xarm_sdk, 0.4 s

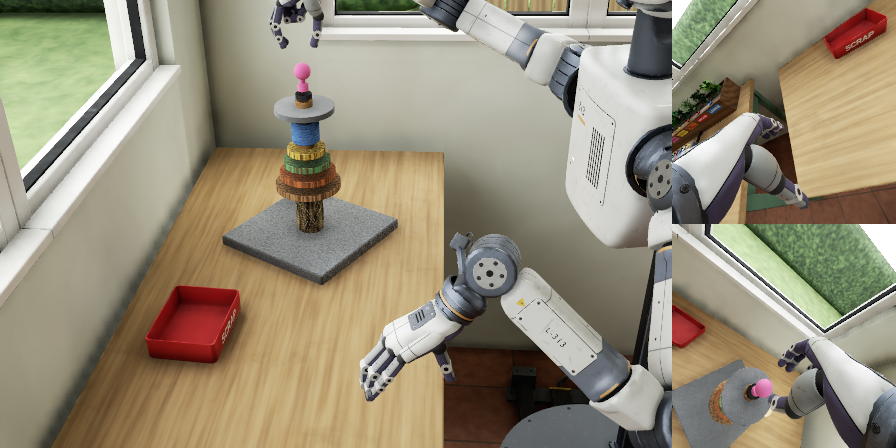R 597 -351 447, 0 0 -100, 97 -23 0, 44, tips 15 17 124, 24 76 125, 6 76 125, -10 40 66, -21 39 60. L 492 320 161, 0 0 -100, -100 0 0, 96, tips 15 12 123, 21 -106 124, 4 -106 125, -13 -107 122, -28 -104 102. Base. Camera 658 1204 958, -7 -86 -51, -99 10 -3
right.set_servo_cartesian([596.6, -351.5, 447.2, -180.0, -0.1, 76.4])
right.set_gripper_position(388)
right.move_thumb(15.1, 17.2, 124.5)
right.move_index(23.8, 76.1, 125.5)
right.move_middle(6.0, 76.0, 125.3)
right.move_ring(-10.1, 40.0, 66.3)
right.move_little(-21.4, 39.0, 59.6)
left.set_servo_cartesian([492.0, 320.4, 161.5, -180.0, 0.0, -90.0])
left.set_gripper_position(850)
left.move_thumb(15.0, 12.0, 123.1)
left.move_index(21.1, -105.7, 124.2)
left.move_middle(4.0, -106.2, 125.3)
left.move_ring(-12.6, -106.9, 121.5)
left.move_little(-28.2, -104.4, 102.2)
base.move(0.0, 0.0, 0.0)

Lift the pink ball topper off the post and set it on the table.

right.set_servo_cartesian([596.1, -350.4, 438.3, -180.0, 3.1, 76.4])
right.set_gripper_position(423)
right.move_thumb(15.1, 15.2, 124.5)
right.move_index(23.8, 78.1, 125.5)
right.move_middle(6.0, 78.0, 125.3)
right.move_ring(-10.2, 40.0, 65.9)
right.move_little(-21.1, 39.2, 59.6)
base.move(0.0, -0.1, 0.0)
